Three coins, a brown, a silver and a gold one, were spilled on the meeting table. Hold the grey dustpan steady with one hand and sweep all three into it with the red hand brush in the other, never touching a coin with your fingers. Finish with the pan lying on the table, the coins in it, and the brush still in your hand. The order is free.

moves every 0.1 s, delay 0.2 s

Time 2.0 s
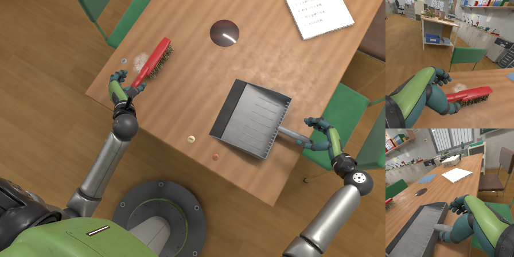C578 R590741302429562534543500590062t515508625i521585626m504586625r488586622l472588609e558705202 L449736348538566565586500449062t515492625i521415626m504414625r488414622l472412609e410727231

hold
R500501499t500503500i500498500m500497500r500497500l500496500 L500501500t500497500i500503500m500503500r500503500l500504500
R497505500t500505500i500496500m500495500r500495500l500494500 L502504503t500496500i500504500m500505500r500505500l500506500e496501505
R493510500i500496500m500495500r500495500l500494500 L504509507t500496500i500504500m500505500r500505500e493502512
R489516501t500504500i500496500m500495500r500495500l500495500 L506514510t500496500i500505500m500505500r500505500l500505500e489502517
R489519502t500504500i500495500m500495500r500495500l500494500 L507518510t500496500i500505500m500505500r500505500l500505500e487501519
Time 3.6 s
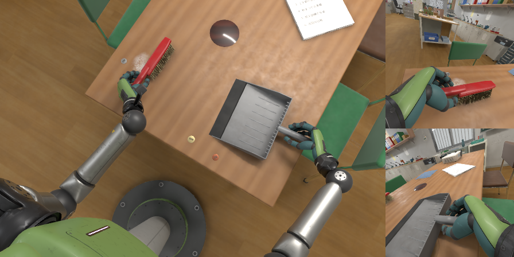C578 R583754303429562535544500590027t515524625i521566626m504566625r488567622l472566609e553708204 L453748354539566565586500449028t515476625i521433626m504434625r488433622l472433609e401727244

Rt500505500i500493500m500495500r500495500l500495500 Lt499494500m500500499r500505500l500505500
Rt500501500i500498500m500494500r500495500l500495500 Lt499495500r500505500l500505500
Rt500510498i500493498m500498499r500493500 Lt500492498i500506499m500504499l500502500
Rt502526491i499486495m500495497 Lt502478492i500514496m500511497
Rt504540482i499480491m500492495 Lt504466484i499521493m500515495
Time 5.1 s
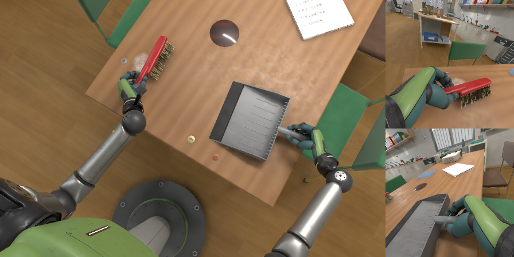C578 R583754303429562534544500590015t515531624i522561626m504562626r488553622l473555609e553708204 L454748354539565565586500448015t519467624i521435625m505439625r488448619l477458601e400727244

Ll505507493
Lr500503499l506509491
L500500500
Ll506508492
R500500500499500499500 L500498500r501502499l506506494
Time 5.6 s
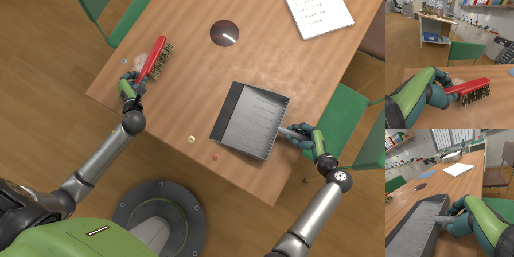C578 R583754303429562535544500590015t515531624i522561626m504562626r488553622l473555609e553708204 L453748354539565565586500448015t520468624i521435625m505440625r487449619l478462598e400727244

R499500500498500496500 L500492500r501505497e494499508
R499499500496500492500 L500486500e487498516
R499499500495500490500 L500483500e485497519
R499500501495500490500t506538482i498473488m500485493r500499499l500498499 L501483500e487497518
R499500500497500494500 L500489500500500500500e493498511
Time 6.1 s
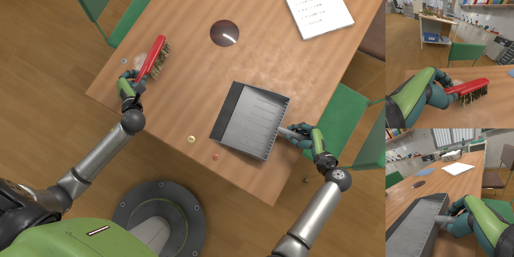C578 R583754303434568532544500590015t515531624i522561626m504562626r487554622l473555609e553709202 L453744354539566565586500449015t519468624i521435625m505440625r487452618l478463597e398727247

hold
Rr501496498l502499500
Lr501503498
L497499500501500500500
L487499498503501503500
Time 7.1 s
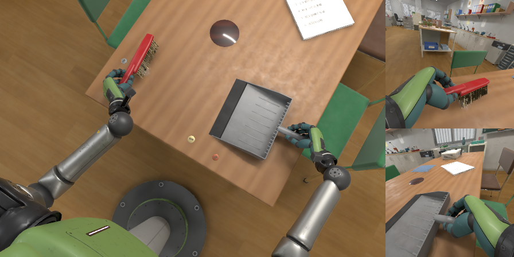C578 R583754303439573530543500590015t516531624i519561626m503562626r487554622l472554609e553709200 L440741352532566568584514447015t519468624i521435625m505440625r487452617l478463597e385724249

Rt504538482m502485493l501500500 L453507493508502513500e462479486
L459511494507502511500
R500501501499500498500 L475514495504501507500
L490514497502500503500
L501512498
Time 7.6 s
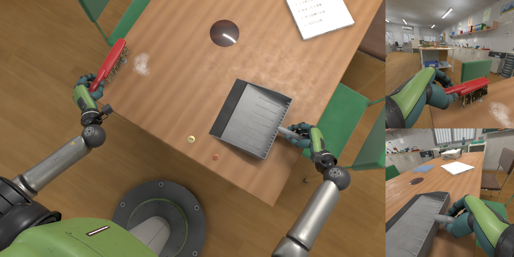C578 R583754303439573530544500590015t516531624i519561626m504562626r487554622l472554609e553709200 L414744349519563575575540447015t519468624i521435625m505440625r488452617l478463597e362713242

L507509496501500500500
L517506492
L526504488e517510498
L533502485e521512497
L537501483e524513496
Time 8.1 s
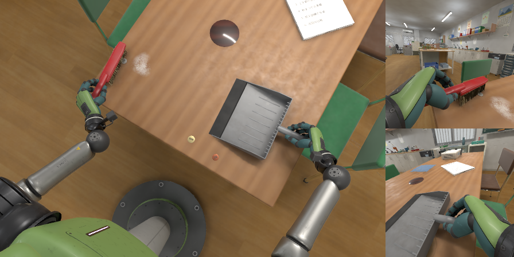C578 R583754304439573530543499590015t516531624i519561626m505562626r487554622l472554609e553709200 L418749346519561577574542448015t519468624i521436625m505441625r488452617l479464596e364714239

L538501482499500500500e526513495
L538501483e527512495
L538501483e527511495
L537501483e525509497
Rt503537482 L537501483e520507507
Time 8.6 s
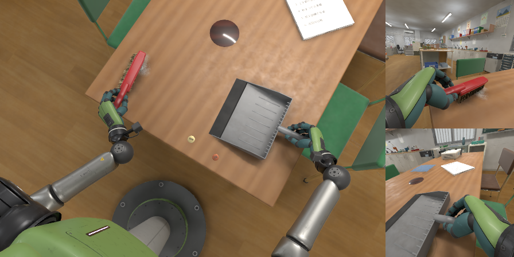C578 R583754304439573530543499590015t516531624i519561626m505562626r487554622l472554609e553709200 L438749337518562577574543448015t519468624i521436625m505441624r488452617l479464596e377721237

L537501484e515506518
L536502484e515506522
L537501483e517505523
L537501483e520505522
L537501483e525505514
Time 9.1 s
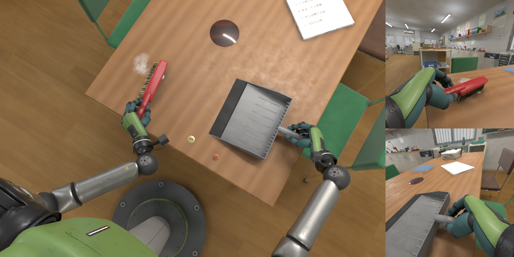C578 R583754304439574530543499590015t515531624i519561626m505562626r487554622l472554609e553709200 L458749328518561577574543449015t519468624i521436625m505440625r488452617l479464596e388725242

L537501483
L537501483
L537501484499502500500
L536501484
L535501483e531500496
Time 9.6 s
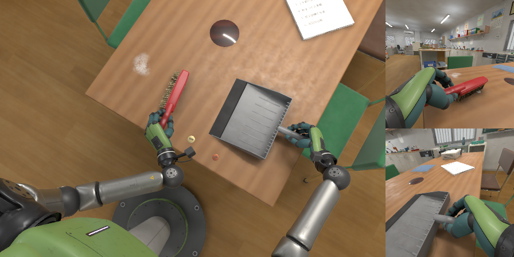C578 R583754304439574530543500590015t515531624i519561626m505562626r487554622l472554609e553709200 L478749318518561577574543448015t519468624i521436625m505440625r488452617l479464596e403728247

L537501482e531499504
Rt502537483m500485492r501496498 L537500483498501499500e530497514
L534500485e528496517
L529500487497501498500e525496514
L525500489497501497500e521495512
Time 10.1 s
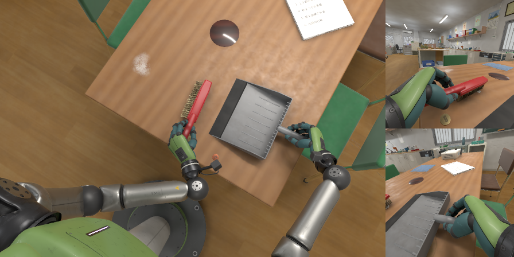C578 R583754304439573530543499590015t515531624i519561626m504561626r487554622l472554609e553709200 L498749309519561577574542447015t519468624i521436625m505440624r488452617l479464596e421727248

L520500492496501496500e516496511
L514500496496500495500e510497511
L508500499494500491500e502498512
L504500503492499487500e496499513
L503500505491498485500e496499513
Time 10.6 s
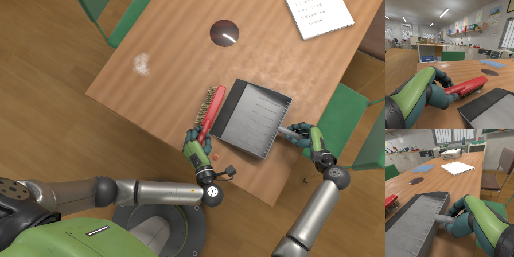C578 R583754304439573530543500590015t515531624i519561626m503561626r487554622l472554609e553709200 L509749305524562574577535446015t519468624i521436625m505440624r488452617l479465596e431725254

R500501500 L506501506491497485500e500498512
L508502507492496487500e504497512
L510502507493495490500e510495513
L517502504495495496500e522491512
L524500500498497503500e531488511
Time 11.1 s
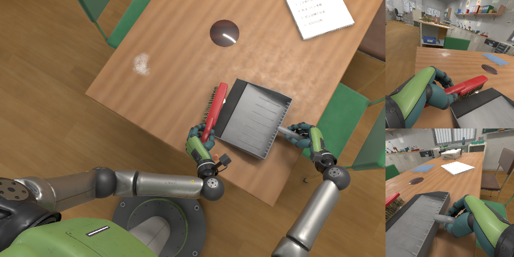C578 R583754303439573530543500590015t515531624i519561626m503561626r487554622l472554609e553709200 L512748307537563569585507448015t519469624i521436625m505441624r488453616l478465596e431724261

L523499500500503507500e525488514
L518500501500509508500e513490518
L513500501502512510500e507491521
L513501498503512511500e509490519
Rt501536483r501495497 L518502494503508512500e520487511
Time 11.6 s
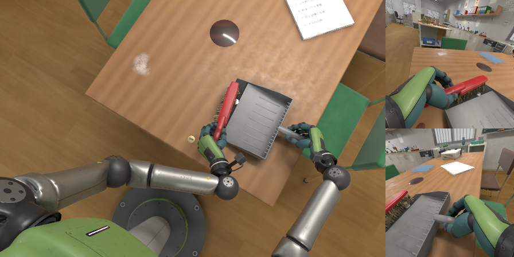C578 R583754303439574530544500590015t515531624i519561626m503561626r487554622l472554609e553709200 L522747307536564568583513445015t519469624i521436625m505441624r488453616l479465596e442719269

L522501492503504511500e528485502
L519496492502502506500e523489498
L510490495
L498482502498500501500e495502502
L486478508499499501500e482511498
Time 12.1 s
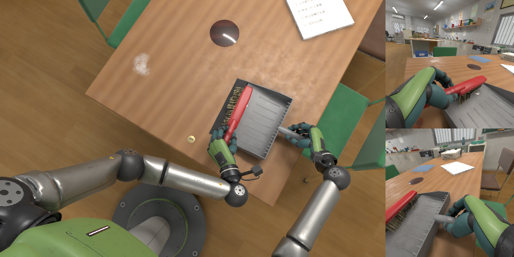C578 R583754303439573530544500590015t515531624i519561626m503561626r487554622l472554609e553709200 L531746304531564570574530440015t519469624i521437625m505441624r488453616l479466596e453712273

Rl499500500 L473483513501498502500e472516494
L468489516503496503500e471516494
L471493515503496503500e476512495
Rl501500500 L480496510502497501500e483507497
L489498505e492504499
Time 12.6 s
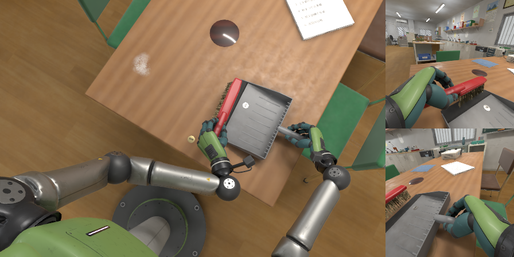C578 R583754304439573530543500590015t515531624i519561626m503561626r487554622l471554609e553709200 L520738310526565571575533443015t519469624i521437625m505441624r488453616l479466596e443718271

hold
hold
L500499498
L494499491500503498500e488506492
L487499482499508496500e473513483
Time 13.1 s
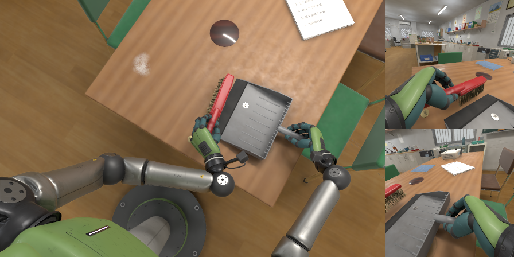C578 R583754303439573530544500590015t515531624i519561626m503561626r487554622l472554609e553709200 L515737312524565572576533444015t519469624i521437625m505441624r488453616l479466596e438720271

L480499472497512494500e458517475
L476499466496514492500e451514480
L475499465496516492500
L476499467496516492500
L478499468495516493500
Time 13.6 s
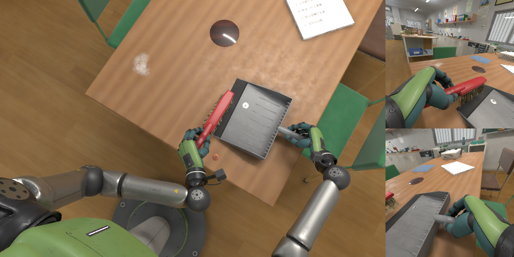C578 R583754303439573530543500590015t515531624i519561626m503561626r487554622l472554609e553709200 L507737298543566562566523429015t519469624i521437625m505441624r488453616l479466596e422726262

L479499469494516493500e452499488
L480500471494516493500e452496490
L482501473494515494500e457492501
L483504474493516494500
L486507475493516494500
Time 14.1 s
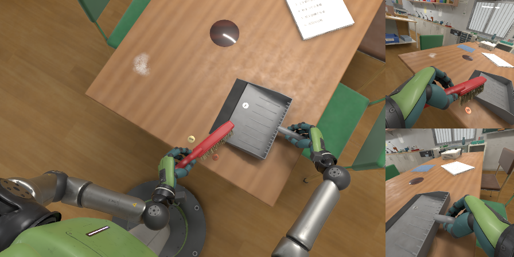C578 R583754303439573530543500590015t515531624i519561626m503561626r487554622l472554609e553709200 L496737281567564538543507410015t519469624i521437625m505441624r488453616l479466596e396726258

L488514479493514495500
L491519483494511497500
L494519492497507498500
L496515499e493495508
Rt500536484 L496511504
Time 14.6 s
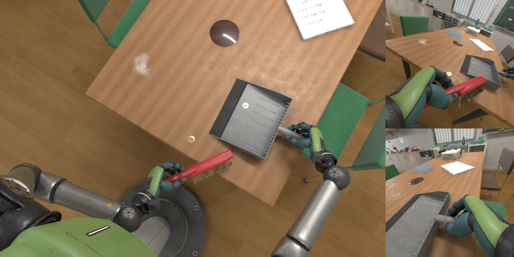C578 R583754303439573530543500590015t515531624i519561626m503561626r487554622l472554609e553709200 L491744268578562512520494402015t519469624i521437625m505441624r488453616l479466596e378720263

L496508507500499500500
L493504510500497500500
L489502512501495501500
L486501512501493502500
Rl499500500 L484500513501492501500
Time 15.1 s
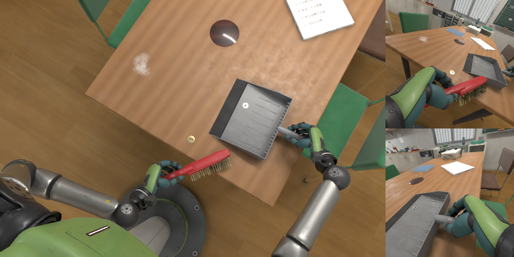C578 R583754303439573530544500590015t515531624i519561626m503561626r487554622l472554609e553709200 L488749272578561513521493402015t519469624i521437625m505441624r488453616l479466596e374717265

L482500516501494501500
Rl501500500 L480501520502497501500e486489512
L479501523502500501500e482483520
L479501526502503501500e479478523
L479501534501507501500e475469530
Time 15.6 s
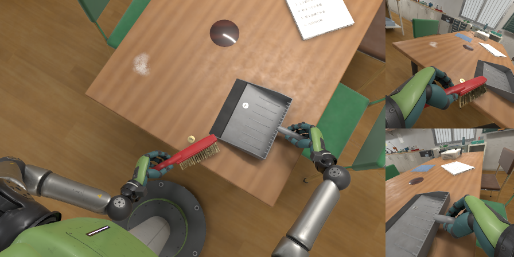C578 R583754303439573530544500590015t515531624i519561626m503561626r487554622l472554609e554709200 L478749281576561522530496405015t519469624i521437625m505441624r488453616l479466596e368714267

L479501540501510501500e474461537
L480501548501514501500
L484501551500515501500
Ri500474488l499499500 L488501555500515501500
L492500553500514501500
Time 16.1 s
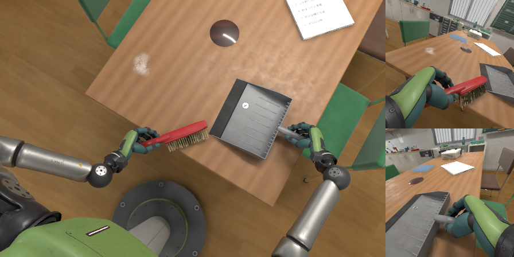C578 R583754303439573530544500590015t515531624i519561626m503561626r487554622l472554609e554709200 L467749301579561508512499401015t519469624i521437625m505441624r488453616l479466596e355695284

Ri499475489l501500500 L495500547500509501500e495482510
Ri496478491m501486493 L496501543500504501500e498495501
L497501540e500503498
Ri498476490l500499500 L498501539e502505499
Ri500474489 L499500537e505505502
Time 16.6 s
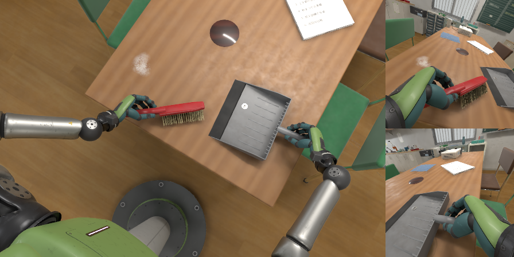C578 R582754303439574529543500590015t515530624i520560626m504561625r487554622l472555609e554709200 L464749327579561494493498400015t519469624i521437625m505441624r488453616l479466596e350681293

Ri499475489 L499498536
Ri496478490l500500499 L499492525
L499486513501498501500
Ri498476490 L497485499503494501500
Ri500475489l500499500 L495489489505489501500
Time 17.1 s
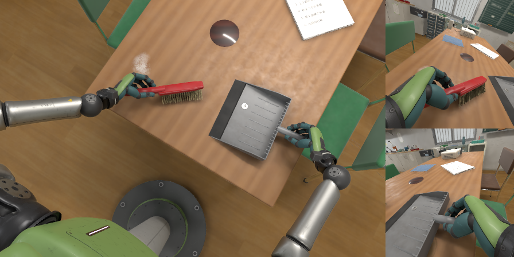C578 R583754303439574529543500590015t515530624i520560626m504561625r487554622l472554609e554709200 L463747344579561494494498400015t519469624i521437625m505441624r488453616l479466596e352681295

L494493484506486501500
Ri496477490l501499500 L495496483506484501500e500516487
Ri499475489r502495497l501500500 L497498484507483502500
L498498484507483503500
Ri496477490 L499498485507484503500
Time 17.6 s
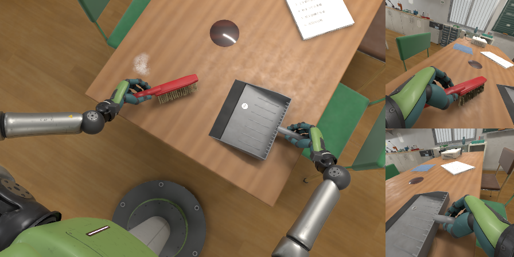C578 R583754303439574529543500590015t515530624i523560626m504561625r487554622l472554609e554709200 L460743339575563518517508402015t519469624i521437625m505441624r488453616l479466595e350683291

L501498487506484503500
L504499487506483503500
Rt498538483i492481492r500495498 L505499488506483504500
L506499490506484504500e529532483
Ri493480491l501499500 L507499492506484504500e532530485
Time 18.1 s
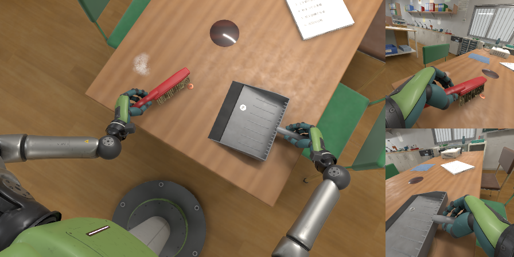C578 R583755303439574529544501590015t517529625i529559626m504560625r488553621l472554609e554709200 L460742332560565547546520414015t519469624i521437625m505441624r488453616l479466595e357699281

Rt500537483i496476489l502499500 L509499494505483505500e537530485
L510500494504484505500
Ri494478490 L509500496504487504500
L506500497503490503500
L503499499502495502500
